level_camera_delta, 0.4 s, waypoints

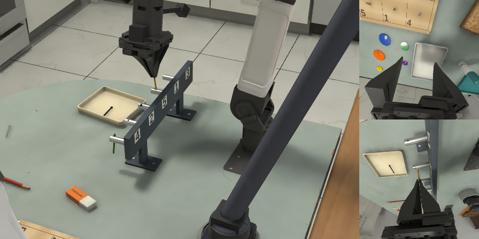R -57 608 1030, -8 97 -21, 92 -1 -39, 3. L -416 617 555, 6 100 7, -41 9 -91, 75. Camera 727, -1 58 82, 100 1 0

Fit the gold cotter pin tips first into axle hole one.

R502499509499500500499 L500500500
